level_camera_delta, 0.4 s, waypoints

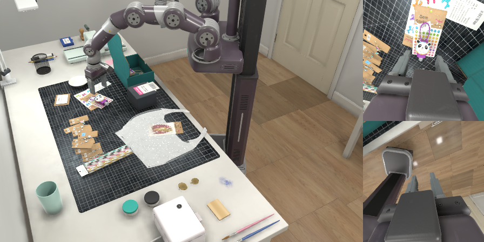R -116 795 1857, 1 100 0, -26 1 96, 34. L -420 917 1366, -3 100 3, 58 0 82, 68. Base. Camera 1011, 0 64 77, 100 0 0

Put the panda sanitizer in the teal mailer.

R501500500 L497570496500498501500 B500500500
